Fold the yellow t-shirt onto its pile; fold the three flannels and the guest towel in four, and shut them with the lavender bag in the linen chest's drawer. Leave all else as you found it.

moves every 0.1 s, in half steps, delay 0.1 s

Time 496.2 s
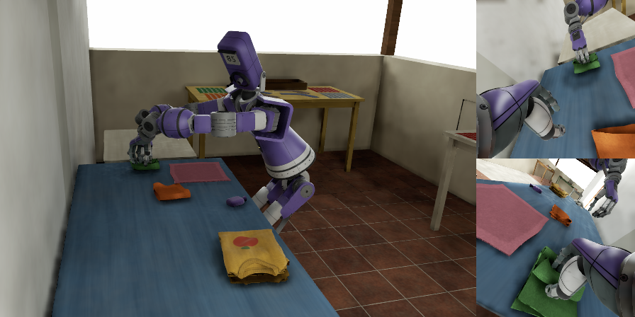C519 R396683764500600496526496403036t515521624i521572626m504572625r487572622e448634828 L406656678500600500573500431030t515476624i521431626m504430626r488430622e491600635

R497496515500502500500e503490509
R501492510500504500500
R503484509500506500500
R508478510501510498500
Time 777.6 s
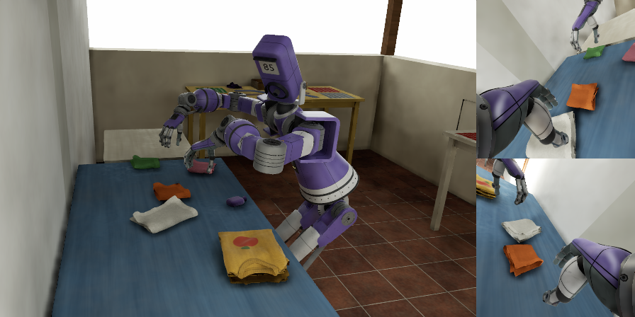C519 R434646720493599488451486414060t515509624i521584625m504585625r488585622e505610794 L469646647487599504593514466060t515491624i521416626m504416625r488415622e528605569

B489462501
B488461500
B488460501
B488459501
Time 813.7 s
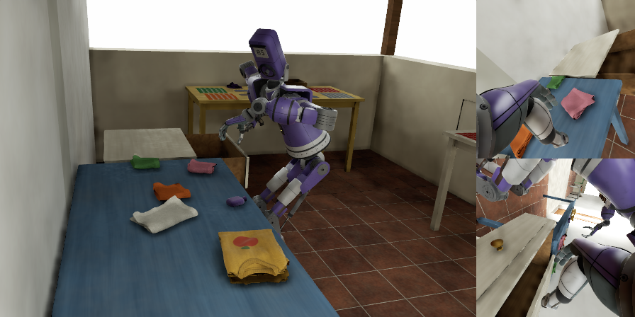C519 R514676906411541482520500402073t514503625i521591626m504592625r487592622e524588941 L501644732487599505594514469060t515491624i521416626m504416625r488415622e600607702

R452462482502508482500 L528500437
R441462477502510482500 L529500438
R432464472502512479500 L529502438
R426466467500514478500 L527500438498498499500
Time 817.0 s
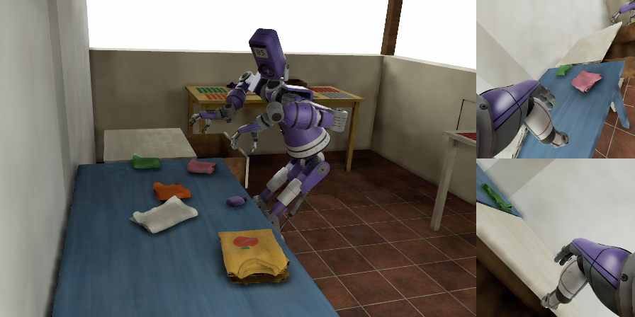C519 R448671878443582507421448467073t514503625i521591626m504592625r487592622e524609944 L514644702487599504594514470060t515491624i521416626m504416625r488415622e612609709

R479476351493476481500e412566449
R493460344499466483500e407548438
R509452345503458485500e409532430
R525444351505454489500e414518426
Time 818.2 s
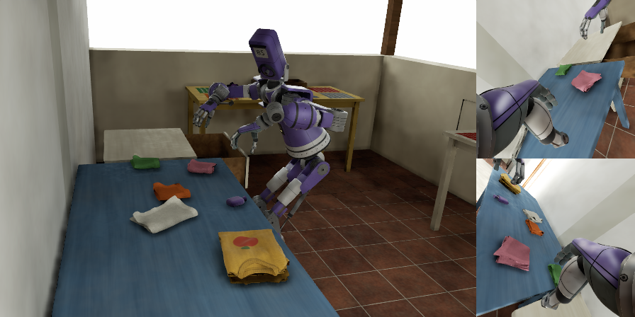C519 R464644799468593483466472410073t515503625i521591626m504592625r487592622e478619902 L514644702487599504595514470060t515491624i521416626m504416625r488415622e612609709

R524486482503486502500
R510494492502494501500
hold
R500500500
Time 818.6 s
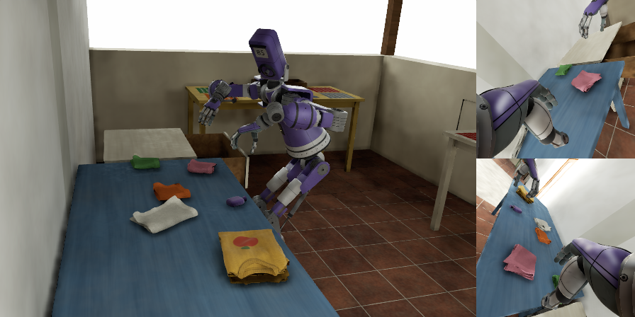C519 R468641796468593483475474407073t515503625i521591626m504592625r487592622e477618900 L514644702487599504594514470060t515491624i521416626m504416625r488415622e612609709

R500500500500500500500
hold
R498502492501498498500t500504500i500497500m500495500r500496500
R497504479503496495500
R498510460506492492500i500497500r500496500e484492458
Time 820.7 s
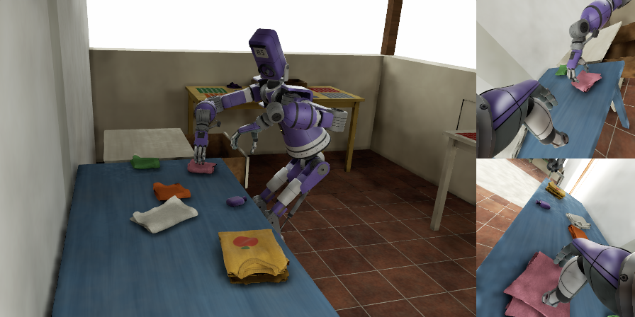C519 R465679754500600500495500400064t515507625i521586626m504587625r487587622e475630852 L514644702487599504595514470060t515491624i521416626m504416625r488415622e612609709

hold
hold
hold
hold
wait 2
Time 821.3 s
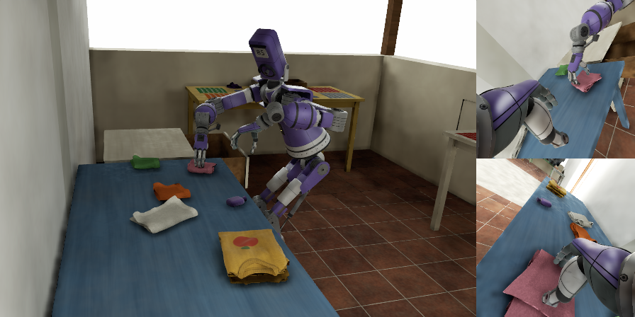C519 R466681754500600500494500400064t515507625i521586626m504587625r487587622e475631851 L514644702487599504594514470060t515491624i521416626m504416625r488415622e612609709

hold
R497502501
R497506501
R500508500
R503510499
R500510500
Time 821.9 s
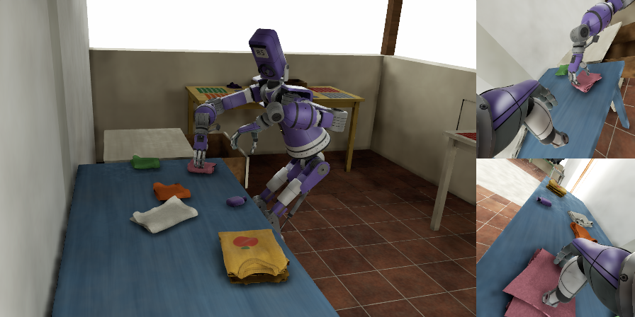C519 R465682754500600500494500400064t515507625i521586626m504587625r487587622e475631851 L514644702487599504594514470060t515491624i521416626m504416625r488415622e612609709

R500510500
R500510500
R500510500
R500510500
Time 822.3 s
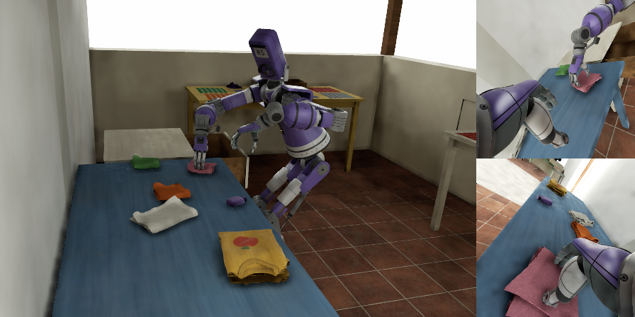C519 R465684754500600500494500400064t515507625i521586626m504587625r487587622e476632851 L514644702487599504594514470060t515491624i521416626m504416625r488415622e612609709

R500510500
R500510500
R500510500m499500500
Rt500501499
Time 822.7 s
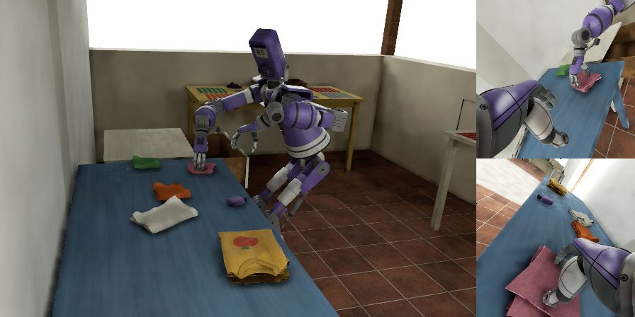C519 R465685754500600500494500400064t515507625i521586626m504586625r487587622e476633851 L514644702487599504594514470060t515491624i521416626m504416625r488415622e612609709

Ri500501500
R499510502
hold
Ri501501500m500500501
Rt500501501r501499499
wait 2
Rt500503500i500499500m500499500r500495500
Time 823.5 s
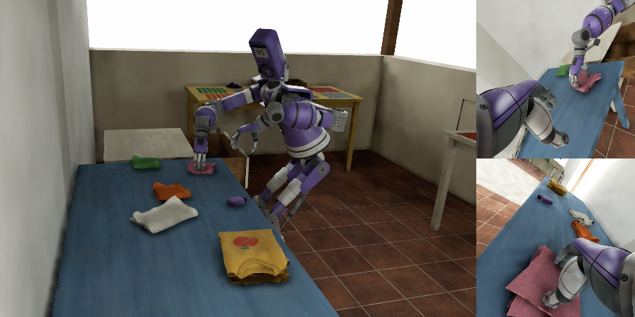C519 R465685754500600500495500400064t515507624i521586625m504586625r488586621e476633851 L514644702487599504594514470060t515491624i521416626m504416625r488415622e612609709

Rt501516499i500492499m500496499r499494501
R502510501t501529496i500485499m500492499
Rt503538491i499479497m500488498r500496500
R499510502t502530492i499481497m500487498r500493500
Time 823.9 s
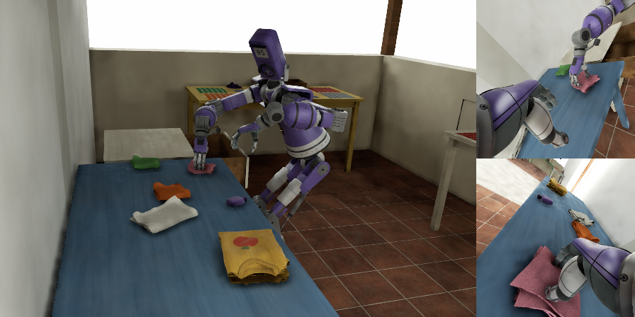C519 R465686754500600500494500400031t516531622i521574625m504579624r487580622e476633851 L514644702487599504594514470060t515491624i521416626m504416625r488415622e612609709

R499510502t501513497i500487498m500489499r500491500
Rt500504500i500491499m500493500
Rt500494502i500498500m500499501r500499500
Rt499484504i500505501m500504501r500504500
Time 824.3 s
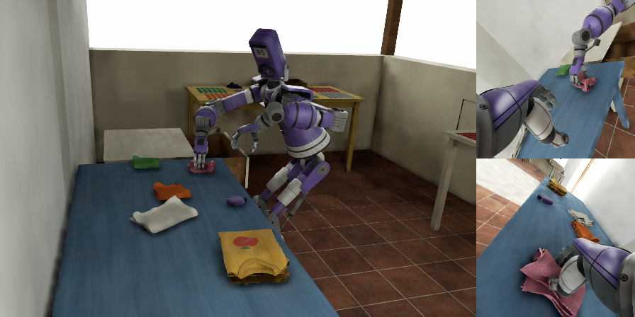C519 R465686754500600500495500400021t516535621i521570624m504573624r487573622e476634851 L514644702487599504594514470060t515491624i521416626m504416625r488415622e612609709

Rt499481503i500508501m500505501r500505500
Rt499481503i501508501m500505501r500505500
Rt499485501i501508501m500504501r500504500
Rt499488501m500503501
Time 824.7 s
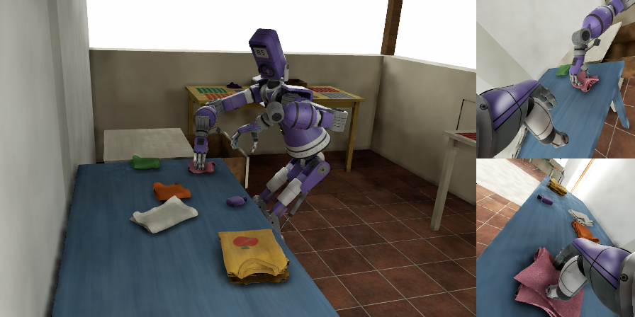C519 R465685754500600500495500400044t515518624i521576625m504577625r487578622e476634851 L514644702487599504594514470060t515491624i521416626m504416625r488415622e612609709

Rt500491500i500506500
Rt500504500i500499500m500500501r500495500
Rt501519497i500491499m500496499r500493500
Rt502532493i500484497m500492498
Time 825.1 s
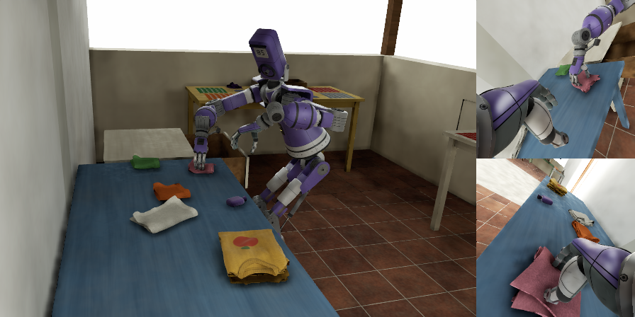C519 R465685754500600500495500400045t515517624i521576625m504577625r487576622e476633851 L514644702487599504594514470060t515491624i521416626m504416625r488415622e612609709

Rt504537489i499480496m500490498
Rt503528490i499482495m500491498r500496500
Rt502515495i500486497m500492499r500494500
R498510503i500486497r500494500
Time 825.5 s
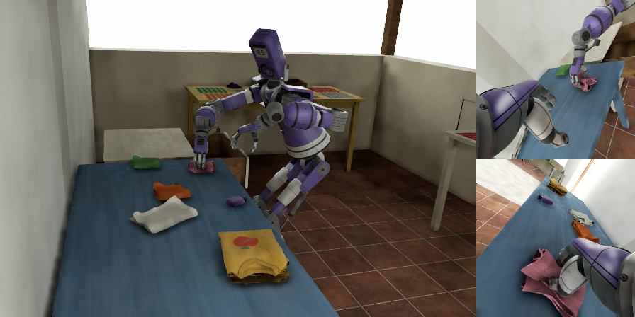C519 R465686754500600500495500400018t516537621i521568624m504571624r487571622e476634851 L514644702487599504594514470060t515491624i521416626m504416625r488415622e612609709

Rt502511497i500488498r500495500
R499512504t502518493i499483496m500491498r500495500
Rt502518494i499484496
R499512504t503522491i500481494m500490498r500495499
Rt503524490i500480494m501490497
Rt503524489i500480493m501489497r500495499
Rt503525489i499480493
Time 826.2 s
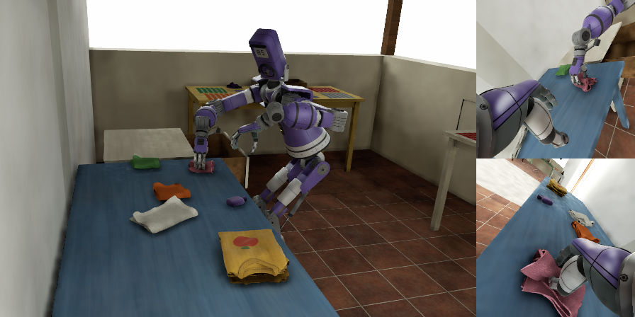C519 R465686754500600499495499400015t516537622i521567625m504568625r487565622e476634851 L514644702487599504594514470060t515491624i521416626m504416625r488415622e612609709

R499512504i499479493
hold
Rm500489496r501496500
hold
R499510504
Rr500496499
R499512504t503526488
hold
Rm501489496r501493497
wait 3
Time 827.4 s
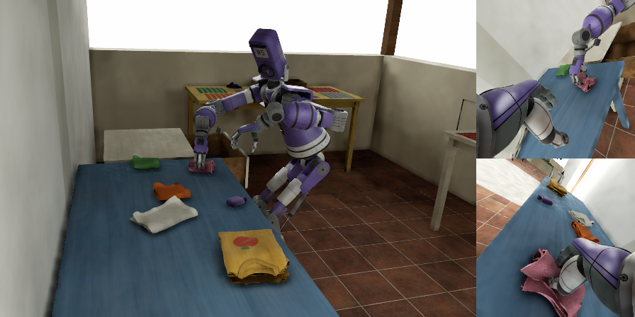C519 R465685754500600499495499400015t516537622i521567625m504567625r488562621e476634851 L514644702487599504594514470060t515491624i521416626m504416625r488415622e612609709

R498506503r500495499
R498500503
R499496502i499478492
R501492503r501495498
R501486503t503527488m500490497r501495498
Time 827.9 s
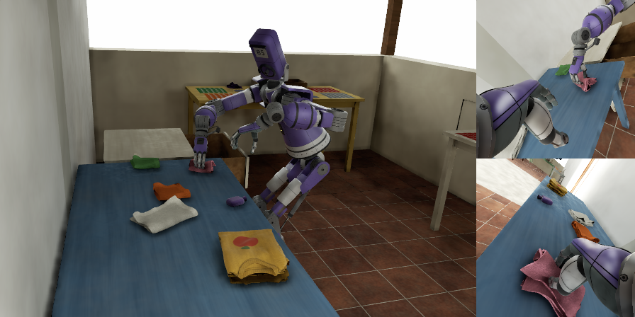C519 R465685754500600500495500400014t516537622i520566625m504566625r487562622e476633851 L514644702487599504594514470060t515491624i521416626m504416625r488415622e612609709

R499480502
R499478502
R499474502t503528487m500490496
R499470504i501478493
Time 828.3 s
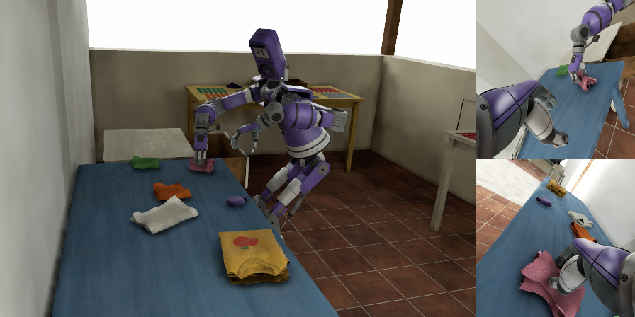C519 R465681755500600501494501400014t516537622i519566625m504565625r488561621e475631852 L514644702487599504594514470060t515491624i521416626m504416625r488415622e612609709

R500468507
R501468510
R499468512t503529486i499478492m501489496
R499472512
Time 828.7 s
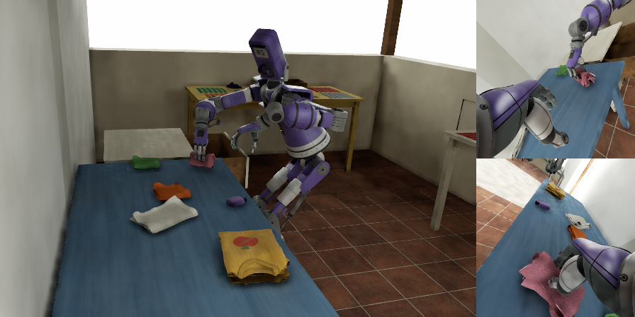C519 R465674756500600500494500400013t517536623i521565626m503564625r488561621e474628854 L514644702487599504594514470060t515491624i521416626m504416625r488415622e612609709

R499480509
Ri499478492
hold
R500500500t503530486
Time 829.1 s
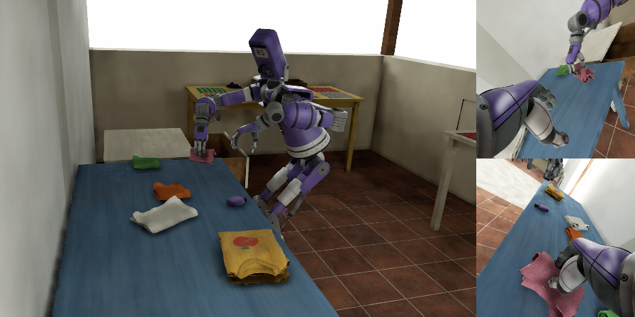C519 R465670758500600500494500400013t516536623i520565626m504564625r488560621e473627855 L514644702487599504594514470060t515491624i521416626m504416625r488415622e612609709

hold
R501498503i500477492
R499498512502502501500
R498496525502504501500i500477491m501489496
R497494541500506500500t503531486e492490545
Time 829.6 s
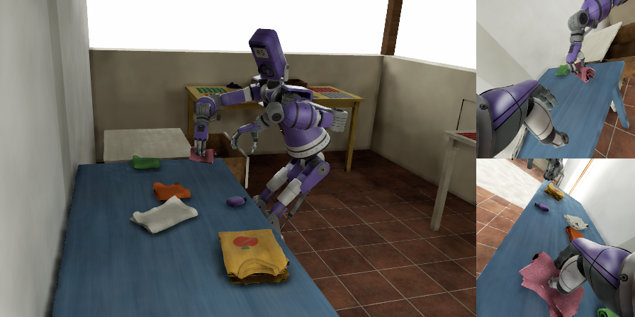C519 R465670760500600501493501400013t517536623i521564626m504564625r488560621e473626858 L514644702487599504594514470060t515491624i521416626m504416625r488415622e612609709

R495492554498508499500i499477491e491492557
R493490565500510500500t502532485
R494492570500510500500m500488495
R495492573500510500500
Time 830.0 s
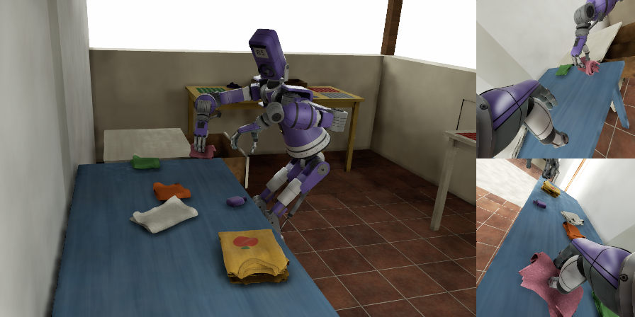C519 R464668773500600501486501401013t517536623i522564626m505564626r488560621e472625871 L514644702487599504594514470060t515491624i521416626m504416625r488415622e612610709

R496494572500512500500
R496494572500512500500
R495494573500512500500
R495496573501512498500
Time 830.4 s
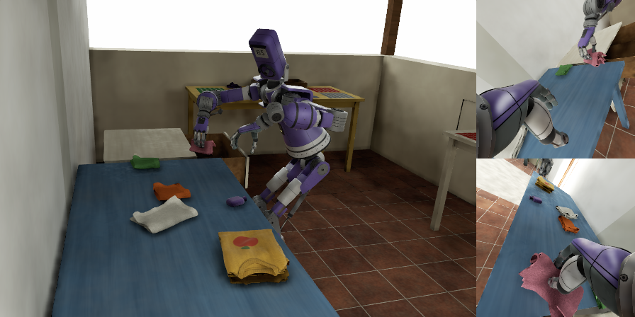C519 R463667789499600500478500402013t516536623i522564626m504564626r488560621e474625886 L514644702487599504594514470060t515491624i521416626m504416625r488415622e612610709

R495496573501514498500e518490570
R496498572500514500500e521488569
R496498572500514500500
R497500573500514500500
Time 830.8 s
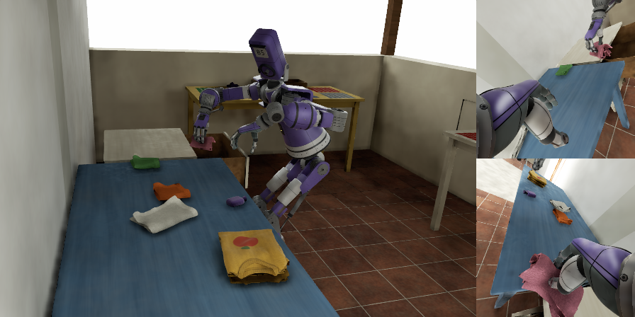C519 R462666804500600500468500405013t515536623i522563626m504564626r488560621e478624901 L514644702487599504594514470060t515491624i521416626m504416625r488415622e612609709

R497498573500514500500
R498500575500514500500
R499502574501516498500
R501504575501518498500
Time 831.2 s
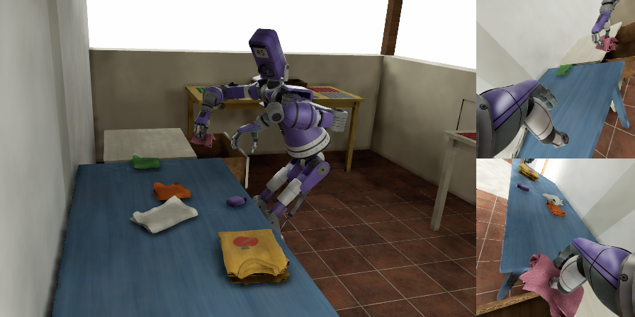C519 R462666820500600500458500409013t514536623i522563626m504564626r488561621e486622915 L514644702487599504594514470060t515491624i521416626m504416625r488415622e612609709

R501504575500518500500
R501504575500518500500
R502506573500518500500
R502508576500518500500
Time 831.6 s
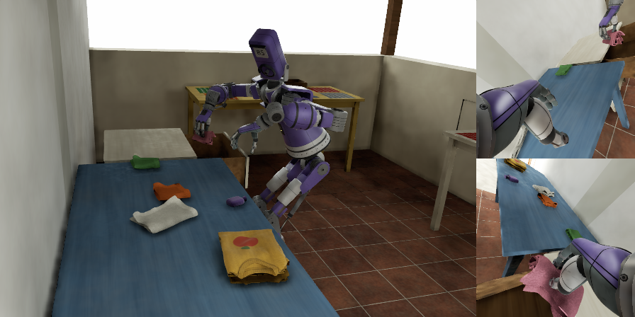C519 R462667836500600500447500415013t513535623i522563626m504564626r488561621e497619928 L514644702487599504594514470060t515491624i521416626m504416625r488415622e612609709

R501508578500520500500
R502508573500520500500
R499510574500520500500
R498510571501518498500
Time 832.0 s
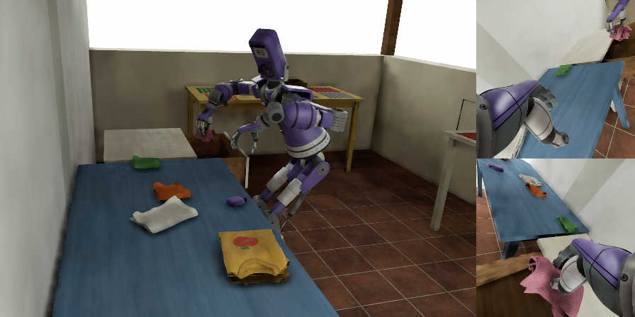C519 R463669851500600500435500424012t511535623i522562626m504564626r488561621e511615938 L514644702487599504594514470060t515491624i521416626m504416625r488415622e612609709

R497510573501520498500
R494510570500520500500
R493512572502520501500i497479491
R490514570502518501500
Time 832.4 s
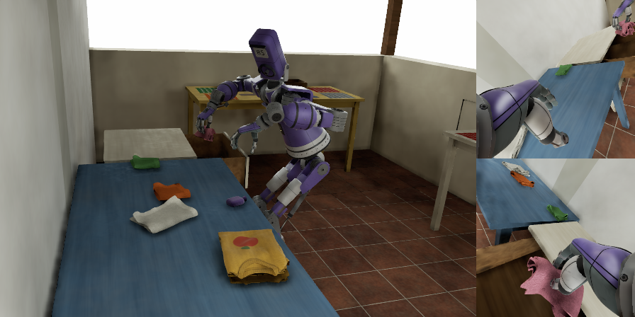C519 R462671865500600500426500432012t510535623i522561626m504564626r488562622e520610942 L514644702487599504594514470060t515491624i521416626m504416625r488415622e612609709

R488514569500518500500
R485516569500518500500t510533485
R482518570500518500500e531486508
R480520570500518500500e526496508
